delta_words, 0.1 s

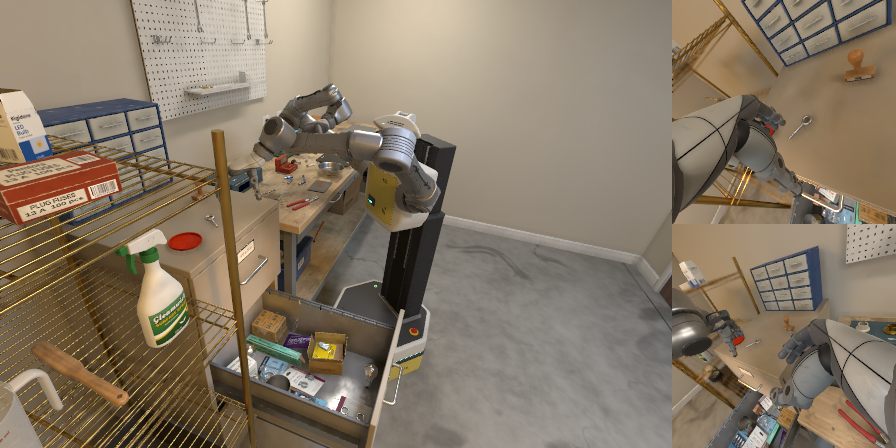R -87 368 1195, -6 64 -77, -100 1 9, 49, tips 13 18 134, 25 83 136, 7 84 135, -11 84 131. L -272 451 938, -6 100 -4, 93 7 36, 96, tips 10 4 135, 24 -107 136, 6 -110 136, -12 -109 132. Camera 1578, 3 49 87, 100 -6 0

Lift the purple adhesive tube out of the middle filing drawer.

R left 1 tipaway 0 open 1t500500500i500500500m500500500r500499500 L right 49 down 3 near 5 tipaway 2 cw 10 tipright 1 close 1t500500499i500500499m500500499r500501500
